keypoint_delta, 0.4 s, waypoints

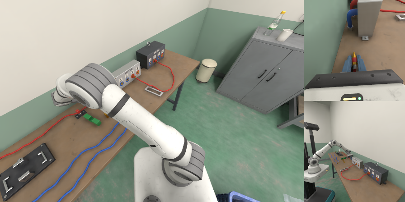R -350 545 490, 40 62 68, 86 1 -51, 17. Base. Camera 561, 0 79 62, 100 0 0

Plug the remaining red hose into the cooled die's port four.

R534353528525501485491508496 B500500500
